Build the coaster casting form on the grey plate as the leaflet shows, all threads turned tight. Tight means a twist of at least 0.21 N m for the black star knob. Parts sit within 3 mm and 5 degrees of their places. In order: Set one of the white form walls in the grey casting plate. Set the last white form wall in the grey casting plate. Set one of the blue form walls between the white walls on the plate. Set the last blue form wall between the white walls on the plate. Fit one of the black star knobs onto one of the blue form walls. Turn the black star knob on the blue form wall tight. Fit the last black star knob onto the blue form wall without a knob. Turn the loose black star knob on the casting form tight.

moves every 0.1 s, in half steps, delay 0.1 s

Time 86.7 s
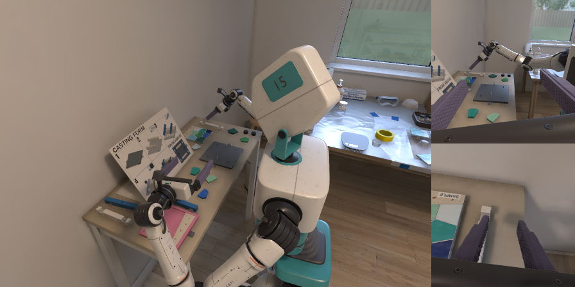C535 R490694610438572529542500591050e581670539 L486633417535507593592481466128e493691327

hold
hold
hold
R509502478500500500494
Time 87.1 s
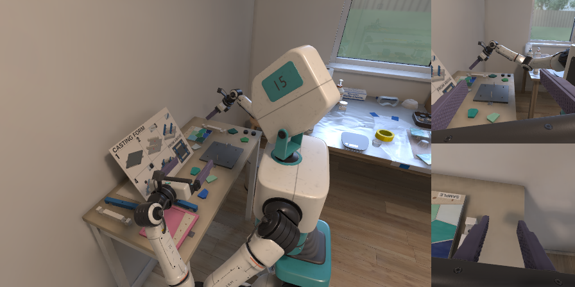C535 R490694610438572529542500591050e581670539 L486633417535507593592481466128e493691327

R518502453
R526500437
R528500429e570518490
R527502433
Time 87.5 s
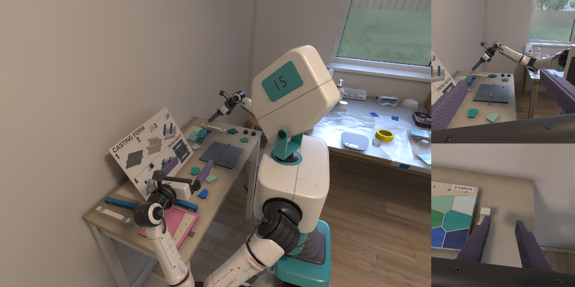C535 R495694598437572530543499591044e595673538 L486633417535507593592481466128e493691327

R522502448498500499500
R513500472
hold
R501502498
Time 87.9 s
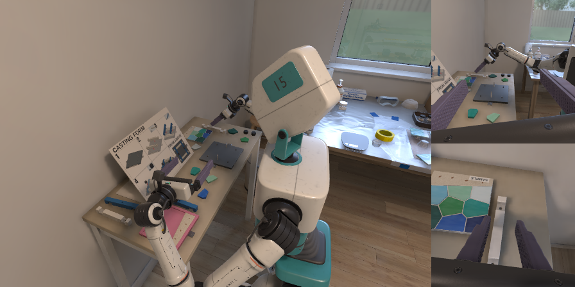C535 R498694591438572530543500590044e600675536 L486633417535507593592481466128e493691327

hold
R503500497500500500494
R515500486
R528504475
R527520479
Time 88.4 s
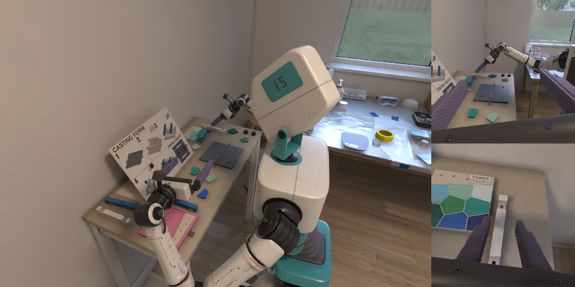C535 R501694589438572530543500590038e604677535 L486633417535507593592481466128e493692327

R514536488
R499542496
R494538500
R495524503
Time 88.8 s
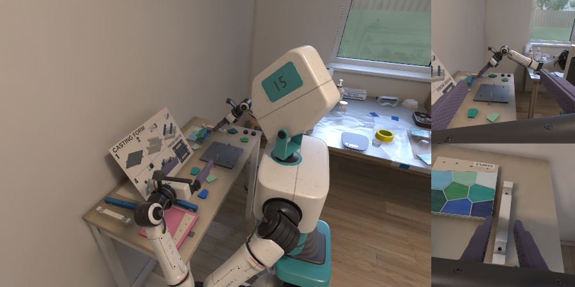C535 R503702586438572530543500590038e606681532 L486633417535507593592481466128e493692327

hold
hold
R500500500500502500462
hold
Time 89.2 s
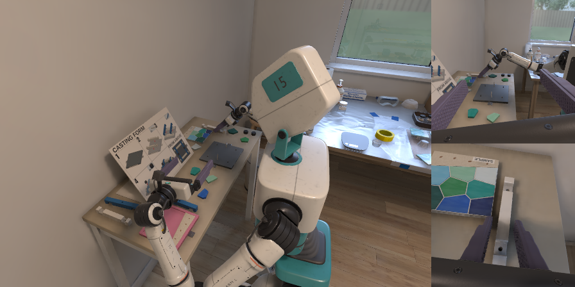C535 R503704586438572530543500590038e606682532 L486633417535507593592481466128e493691327

hold
hold
hold
hold
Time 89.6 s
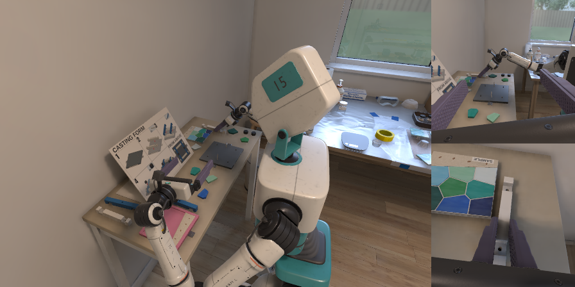C535 R502704586438572530544500590019e606682532 L486633417535507593592481466128e493692327

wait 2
R505476497
R511452491500498500500
R511434476500486500500
R509432463500474500500
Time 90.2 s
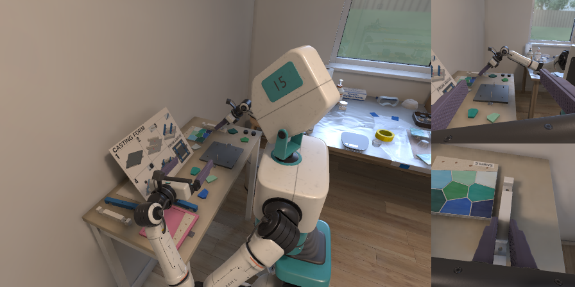C535 R504697585437572529542500591019e607678533 L486633417535507593592481466128e493692327

R502450453500462500500
R494474444498454499500
R490488445498452499500
R490494445500452500500
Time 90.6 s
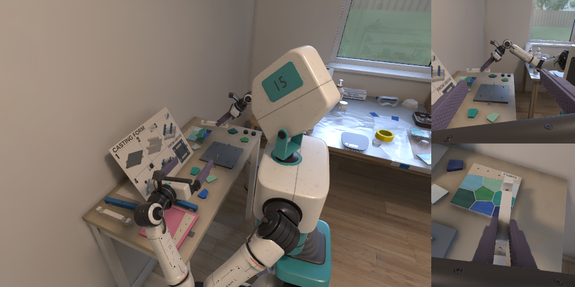C535 R504688574432573509513500599019e607674535 L486633417535507593592481466128e493692327

R490498445500454500500e484496505
R492500445500454500500
R492502445500452500500
R492500445500452500500
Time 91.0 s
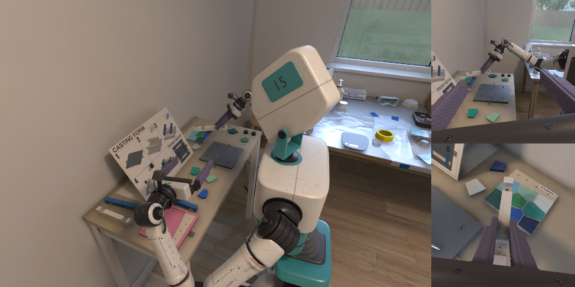C535 R502688562433573484477500597019e603672537 L486633417535507593592481466128e493691327

R494500446499452502500
R495500446500452500500
R495500446498452499500
R495500446500454500500
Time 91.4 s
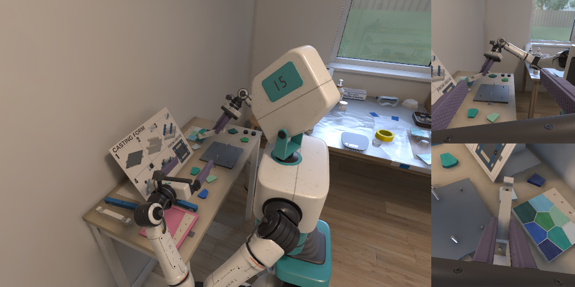C535 R501688550444573461443500582019e595669539 L486633417535507593592481466128e493691327

R495502446500454500500
R497504449500452500500e447494503
R497512449498454499500e455486503
R498522453500458500500e461486503
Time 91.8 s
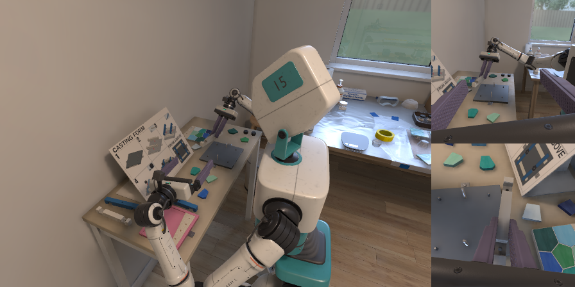C535 R500688538461573443417500556019e584668540 L486633417535507593592481466128e493691327

R499536468499472502500e480494502
R500542485499486502500e496504499
R501528496e501508498
R500510500e500502500
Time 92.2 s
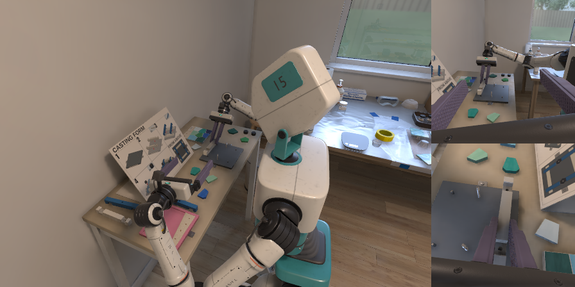C535 R500696532472572437408500540019e582668540 L486633417535507593592481466128e493691327

hold
hold
hold
R500504500501500498500
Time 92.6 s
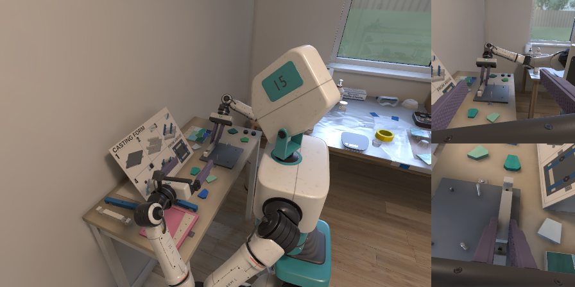C535 R500696532472572437408500540019e582668540 L486633417535507593592481466128e493691327

R500508500
R500510500
R500510500
R500508500
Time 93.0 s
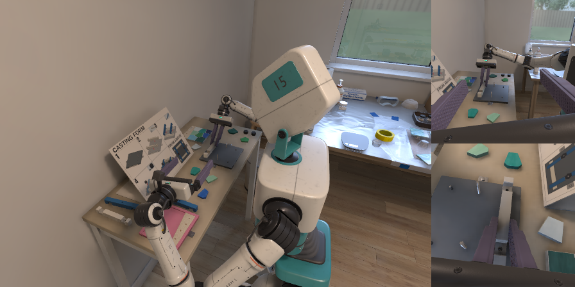C535 R500698532473573437408500540019e582668540 L486633417535507593592481466128e493691327

R500508500
R501510498
R501510498
R500510500
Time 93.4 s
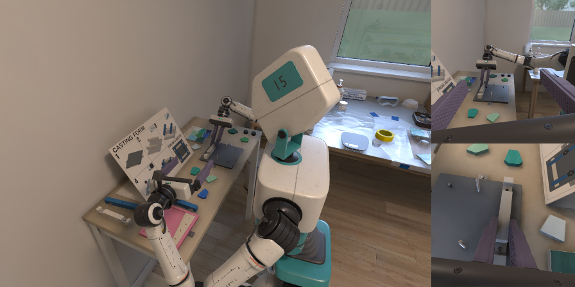C535 R500700532472573437408500540019e583669539 L486633417535507593592481466128e493691327

R500508500
R500506500
hold
hold
R500500500500500500500
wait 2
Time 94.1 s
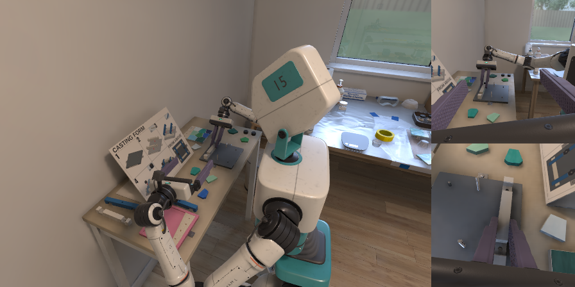C535 R500701532472572437408500540019e583669539 L486633417535507593592481466128e493691327

hold
R500500500500500500523
hold
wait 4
R501494502500500500508 L494504500498496499460
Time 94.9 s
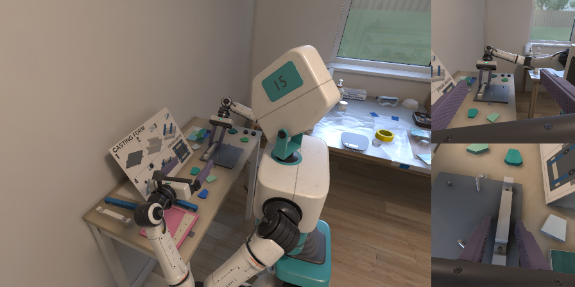C535 R500701532472572437408500540042e583669539 L486633417535507593592481466128e493691327

R504476507 L479512500496490499460
R503452511501502498500 L462522501493482496460
R501428511501506498500e499464510 L447530503489474495500
R496424505502514499500e513458512 L437536502487470494500
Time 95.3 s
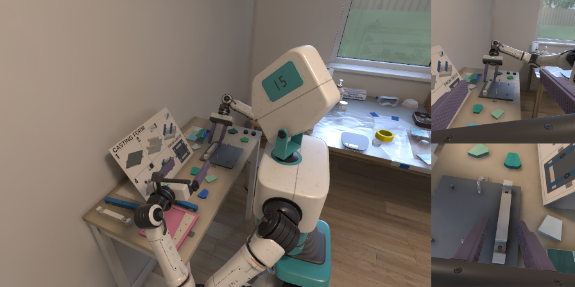C535 R500693534472573437409501541050e582665541 L480637417526510596595478477118e495691323

R486442491502526501500e529474509 L433538500487468494460
R479466481500532500500 L433540500485466495462
R479476481501534498500 L435540501483466495500
R482478484501536498500 L434540499485468495500
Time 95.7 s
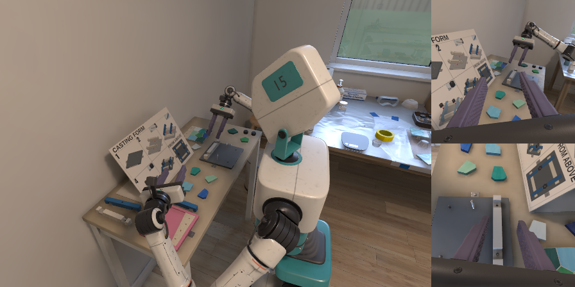C535 R497682532461574445419500558050e589660542 L465645417503520598596473503050e497689317

R482480484502536501500 L432540496485468495500
R482480484502534501500 L434542497483468495500
R484480485500534500500 L434540497483468495500e493486496
R484482485498534499500 L432540496483468495500e489488503
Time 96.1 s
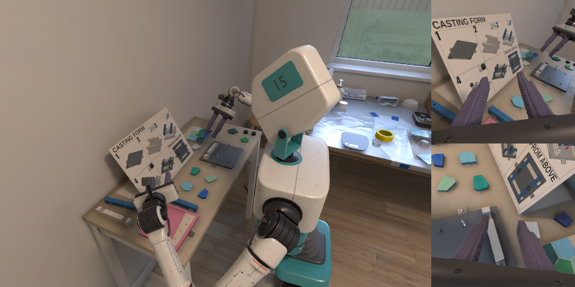C535 R493678528448575459437500578050e597655542 L451655417481533593591471529050e497686314

R483482487501534498500 L434542497482468497500e486486506
R483482487501534498500 L435542495480468496500e483486509
R485482489501534498500 L435540493480468496500
R487484488501534498500 L435540493480470496500
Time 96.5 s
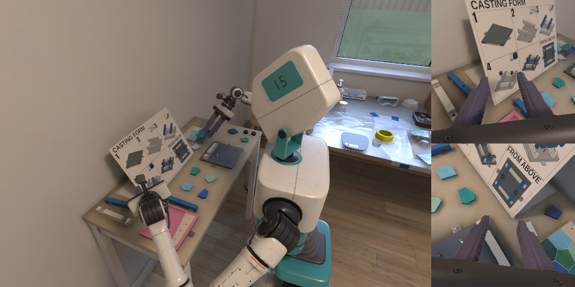C535 R490674525440576474460500592050e598653543 L436664416461546580580474554050e493683316

R487482488501534498500 L435542493480470496500
R488484490499532498500 L435540493480470496500
R490486491498526499500 L437540493478470495500
R492490493500518500500 L438542491478470495500
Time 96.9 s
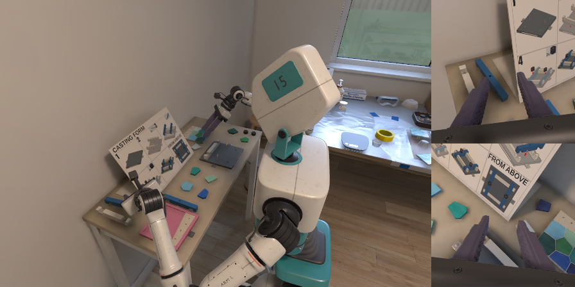C535 R487670523437577489484500599050e594654543 L421673414447558562565481574050e487680324

L438542491478472495500
L438546491478472495500
L438552491476472495500
L444556493480476496500
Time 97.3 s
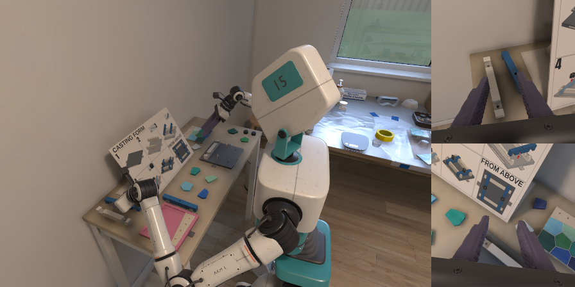C535 R486669522437577493489500599050e592655543 L408683412439569538547493588050e481677334

L459554496486486498500
L478542497492492498500
L492520500
L499506502
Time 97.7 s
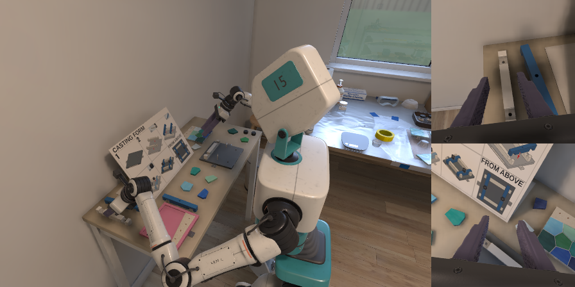C535 R486669522437577493489500599050e592655543 L400693411437574525537500593050e480677339

hold
hold
L496522505501502502488
L493544510
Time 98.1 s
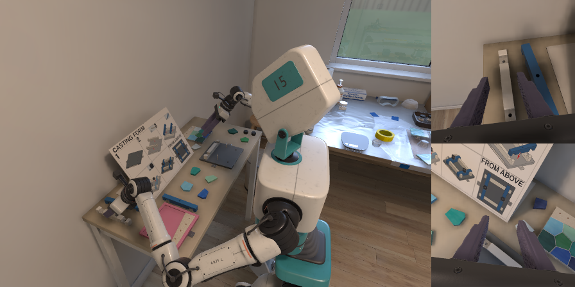C535 R486669522437577493489500599050e592655543 L400693412437573526538500593050e481678339

L489552509
L489542507
L494524505
L499508502
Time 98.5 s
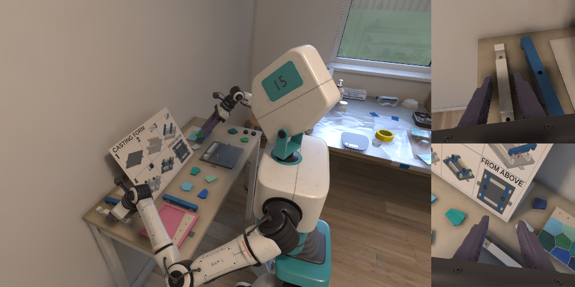C535 R486669522437577493489500599050e592655543 L398703413437573526538500592038e482681339

hold
L500500500500500500462
hold
hold
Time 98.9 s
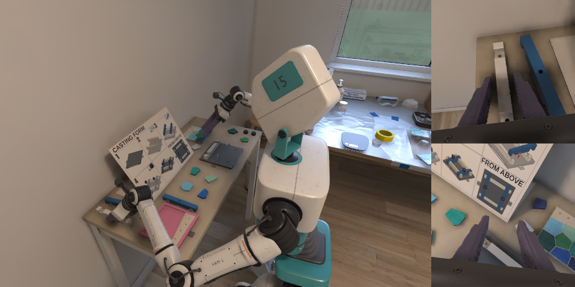C535 R486669522437577493489500599050e592655543 L398704413436573526538500592038e483681339

hold
hold
hold
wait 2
L507474496
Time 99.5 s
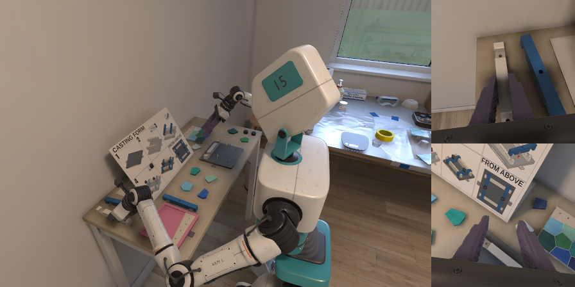C535 R486669522437577493489500599050e592655543 L398704413437573526538500592019e483681339

L517446493500502500500
L536428486500504500500
L556424482500506500500
L573432474499510498500e502490465
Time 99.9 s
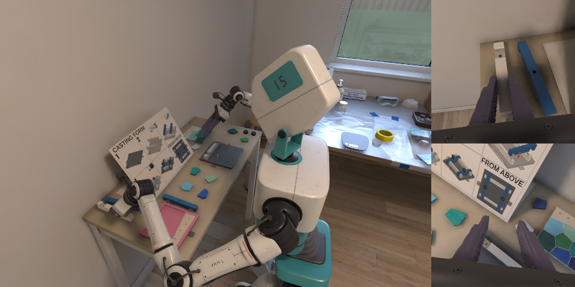C535 R486669522437577493489500599050e592655543 L405690411437572528541500591019e481677335

L586444472499514498500
L594454474500516500500
L600464480499518498500
L604474501499524498500
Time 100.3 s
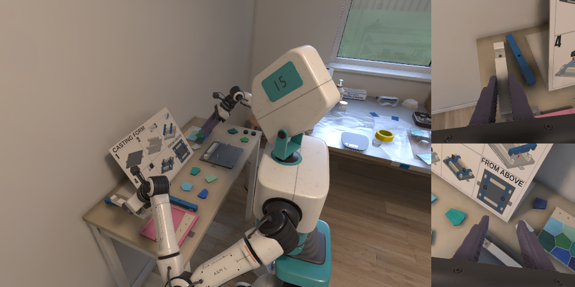C535 R486669522437577493489500599050e592655543 L425679405441573535551500586019e484676326

L603482525499532498500
L594494550499536498500
L581502564501536498500
L564506564501530498500
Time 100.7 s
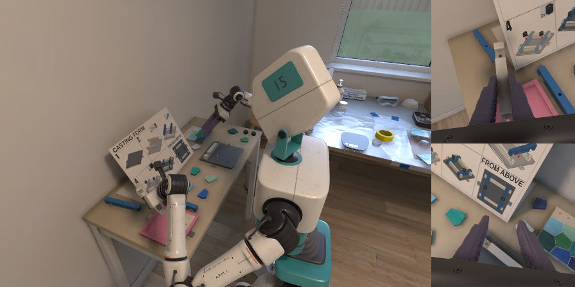C535 R486669522437577493489500599050e592655543 L446677415452573548571500571019e484677326

L546508549500524500500
L523504526
L508502509
hold
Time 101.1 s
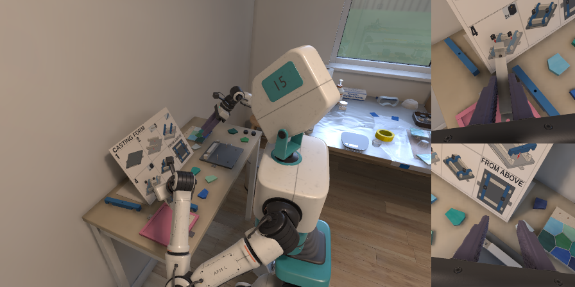C535 R486669522437577493489500599050e592655543 L452678421457573553578500563019e483678329

hold
hold
L500498500500502500500e497480482
Le493454460
Le493442456
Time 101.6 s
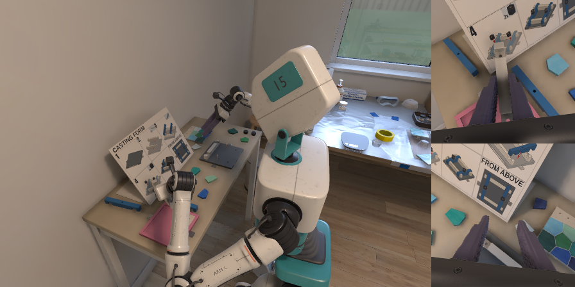C535 R486669522437577493489500599050e592655543 L452678422457573553578500562019e483673325

Le496442459
L500500500e497438461
Le499442470
Le501444471
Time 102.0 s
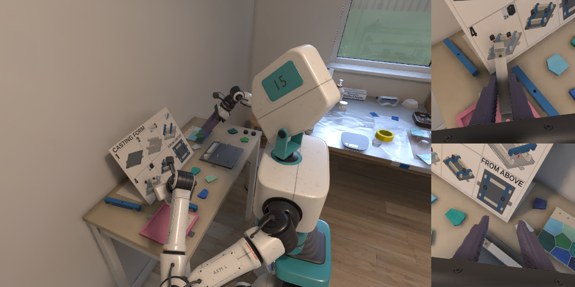C535 R486669522437577493489500599050e592655543 L452678421457573553578501563019e482660318

Le501454482
hold
hold
hold
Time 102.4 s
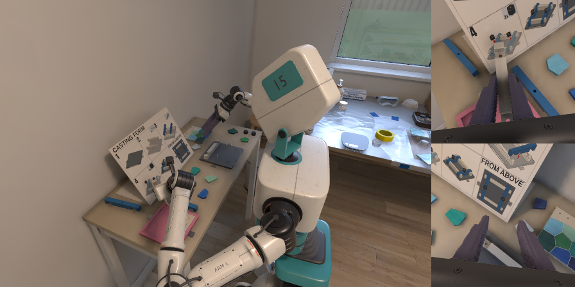C535 R486669522437577493489500599050e593654543 L452678421457573553578500562019e482654315

hold
hold
B499500494
B497500483
B495500471
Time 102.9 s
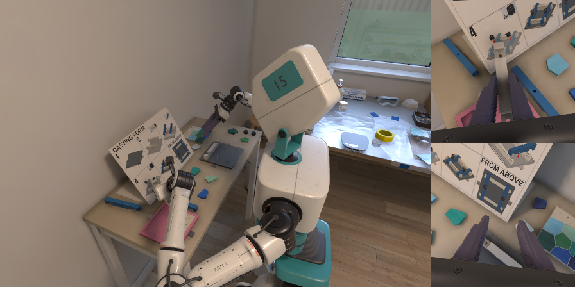C535 R488669523437577494490500600050e596654542 L452678423458573554579500561019e481654317

R504500501 B492500461
B490500451
L502498501 B489501442
R501498502 L501500502 B488501435
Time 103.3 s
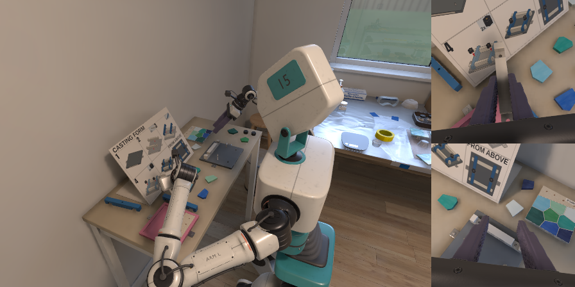C535 R508669533436577502503500600050e620654537 L459678438466573559586500550019e473654331

R501500502500502500500 B487501429
R502500501 B486501425
B486501424
B486501424
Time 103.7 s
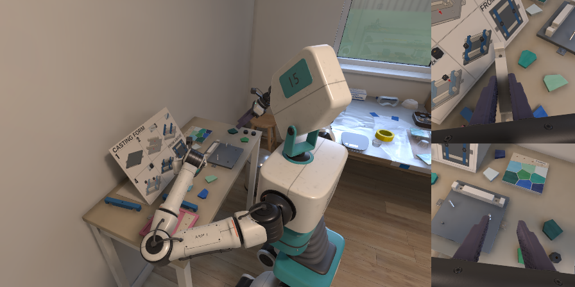C535 R543669544438577516526500597050e655654522 L475678462479573565595500530019e464655355

B487501426
B487501429
B488501435
B489501442
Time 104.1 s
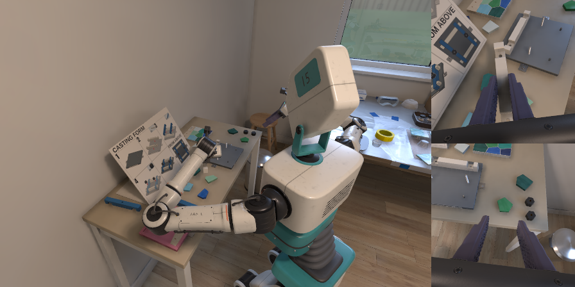C535 R580669546443577530547500588050e683654501 L495678482494573568600500508019e461655379

B491500450
R498500499 B493500460
B495500471
L498500499 B496500482
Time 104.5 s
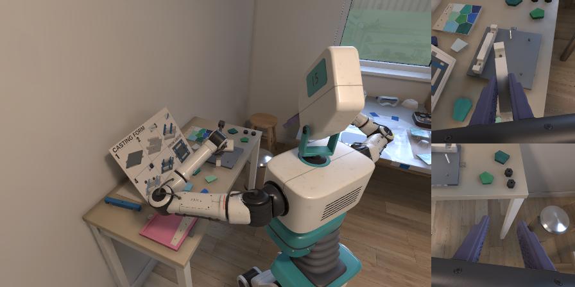C535 R604669543448577537559500581050e698654486 L511678492504573568600500494019e462655393

R498500501
R498500501500498500500 L499500498
hold
hold
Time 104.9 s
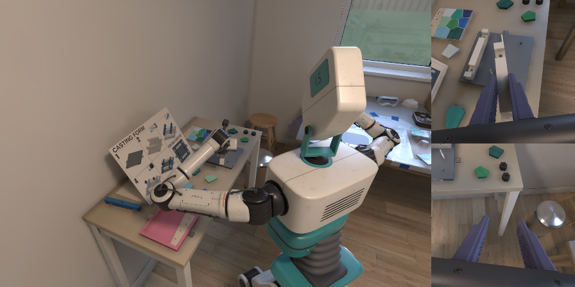C535 R607669542449577538560500580050e699654485 L513678492505573568600500492019e462655394

L500498500
hold
hold
L503500503500502500500
L512508522500508500500
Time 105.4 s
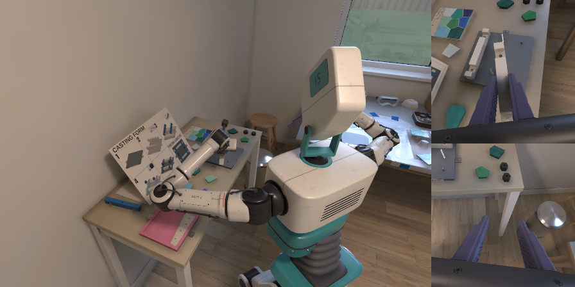C535 R607669542449577538560500580050e699654485 L513678492505573568600500492019e462655394

L526516546500518500500
L538524568502526501500
L544532582502530499500
L546542583502532499500
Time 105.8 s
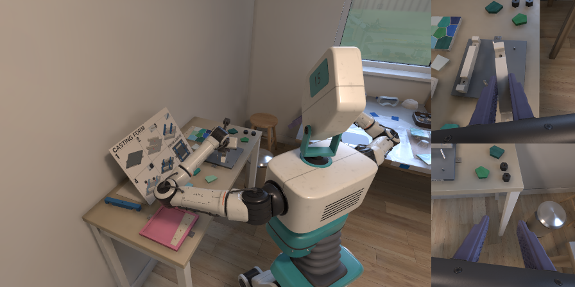C535 R607669542449577538560500580050e699654485 L519682504516573566597500477019e466658405

L542552574502530499500
L527556548502518501500
L511552520502508501500
L503530505
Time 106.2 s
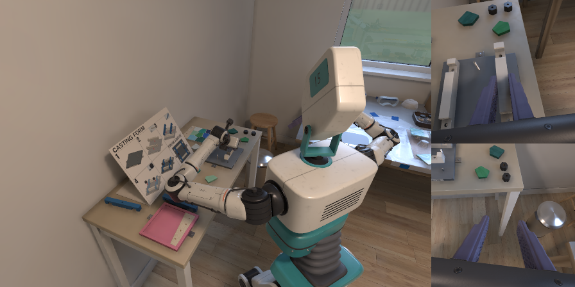C535 R607669542449577538560500580050e699654485 L526693517527573563592500460019e471664412

L500510500
hold
hold
L500502500
L500506500498500499500
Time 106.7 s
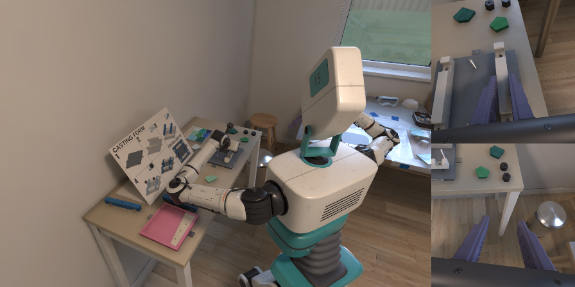C535 R607669542449577538560500580050e699654485 L526696518528572563591500459019e471665412

L500508500
L500510500
L502510499
L501510498
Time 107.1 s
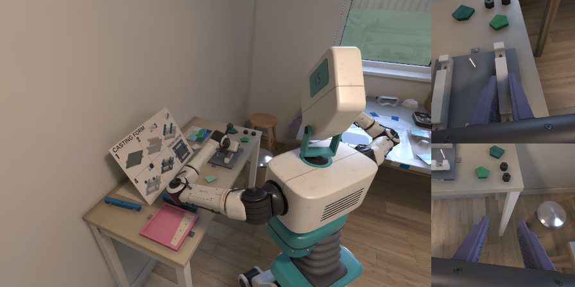C535 R607669542449577538560500580050e699654485 L526698518528573562591500459019e472666412

L500510500
L498512499
L502512499
L502510501
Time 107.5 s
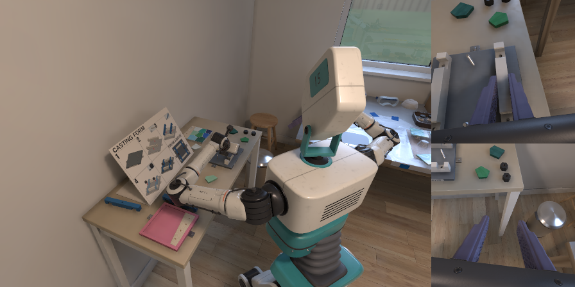C535 R607669542449577538560500580050e699654485 L526700518528573563591500459019e472667411

L502508501
L501504498
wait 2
L500500500500500500500
hold
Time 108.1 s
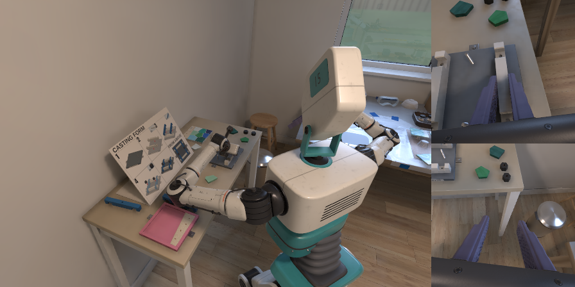C535 R607669542449577538560500580050e699654485 L526701518528573563591500459019e472667411

hold
hold
L500500500500500500523
hold
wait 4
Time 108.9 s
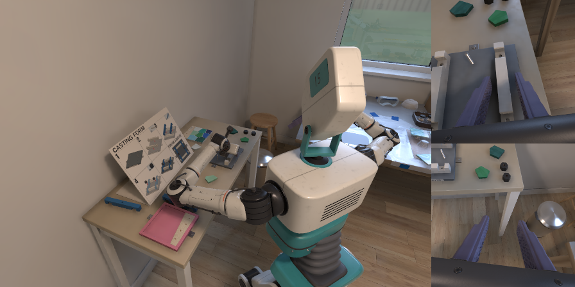C535 R607669542449577538560500580050e699654485 L526701518528573563591500459042e472667411

L500498500500500500496
L497482495
L493460488
L482444471498494499500
L465438456498488501500
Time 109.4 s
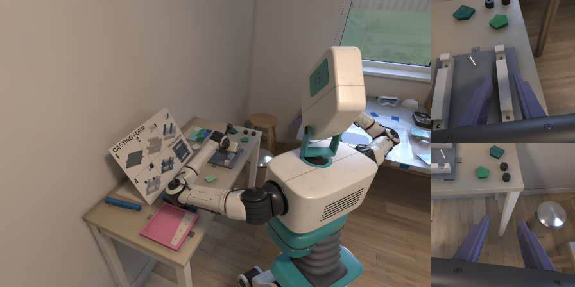C535 R607669542449577538560500580050e699654485 L524693514527573563592499461038e470664409

L447450442499482502500
L433470431498474499500
L426486427498470499500
L424492427498470499500
